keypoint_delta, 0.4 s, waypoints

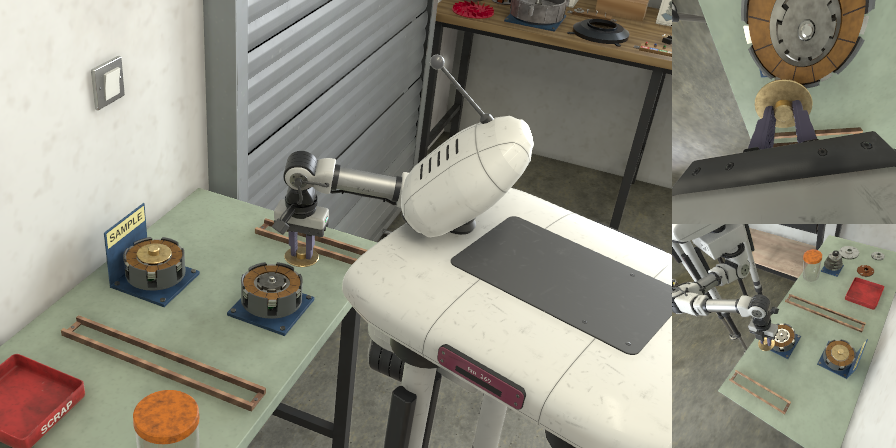R -16 1085 1549, 4 99 12, -96 0 28, 25. Base. Camera 1202, 3 55 84, 100 -6 0

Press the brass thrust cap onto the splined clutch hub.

R445488446475500509522500492 B500500500
